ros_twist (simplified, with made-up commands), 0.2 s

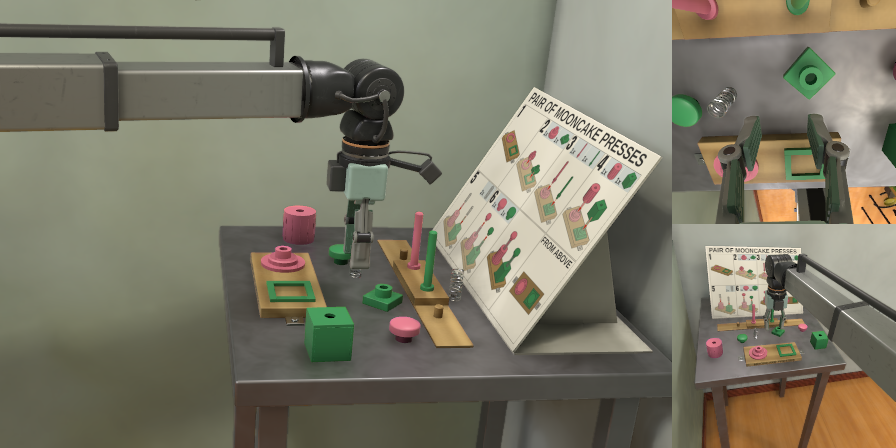R 906 184 66, 0 0 -100, -1 -100 0, 45. Camera 664 -943 512, 17 93 -33, 98 -16 7

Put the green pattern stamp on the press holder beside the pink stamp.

twist: {linear: {x: 0.098, y: -0.079, z: -0.044}, angular: {x: 0.00, y: 0.00, z: 0.00}}
gripper: {position: 0.048}
